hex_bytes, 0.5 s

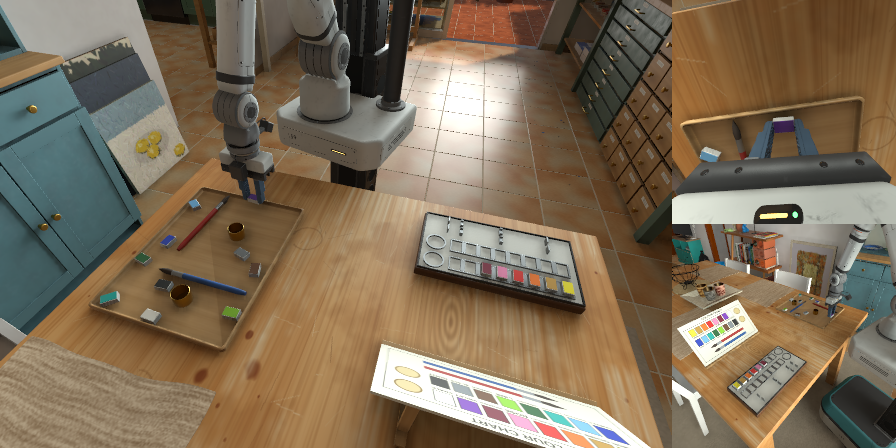R -194 533 643, 0 100 -1, 93 0 -36, 29. Camera 574, 1 70 72, 100 -1 0

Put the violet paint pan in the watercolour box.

7BAC646B38137D443AC03
